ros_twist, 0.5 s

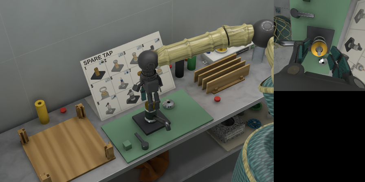R 670 207 138, 0 0 -100, 100 0 0, 66. Camera -526 697 1390, 69 -25 -67, -38 -92 -5

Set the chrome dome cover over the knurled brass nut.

twist: {linear: {x: 0.020, y: -0.037, z: 0.125}, angular: {x: 0.16, y: -0.07, z: -0.21}}
gripper: {position: 0.074}
